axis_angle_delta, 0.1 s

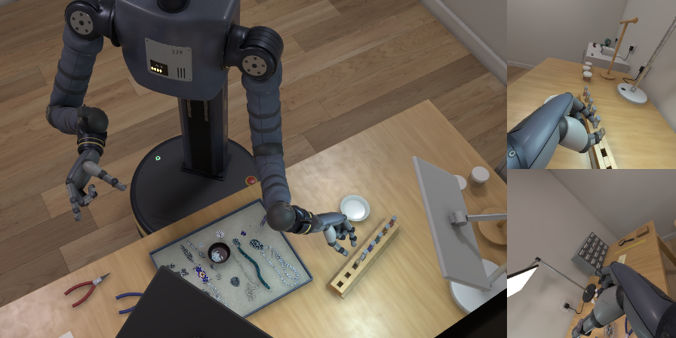R 530 -28 321, 58 81 -8, 81 -58 -5, 72, tips 15 -12 123, 15 106 124, 6 43 74, -10 40 66, -21 39 59. L 383 560 108, 33 67 -66, 89 -45 0, 9, tips 15 -29 125, 15 -63 126, 6 -44 75, -10 -40 66, -21 -39 60. Camera 1058 429 1495, -51 -10 -85, -26 97 4

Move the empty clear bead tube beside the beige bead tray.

right position: 0.0 0.0 0.0; gripper: 7.1; thumb: 0.0 0.0 0.0; index: 0.0 0.0 0.0; middle: 0.0 0.0 -0.1; ring: 0.0 0.0 0.0; little: 0.0 0.0 0.0
left position: 0.0 0.1 -0.4; rotation: -0.63 0.06 -0.77 0.1; gripper: 0.9; thumb: 0.0 0.0 0.0; index: 0.0 -0.1 0.0; middle: 0.0 0.0 0.0; ring: 0.0 0.0 0.0; little: 0.0 0.0 0.1
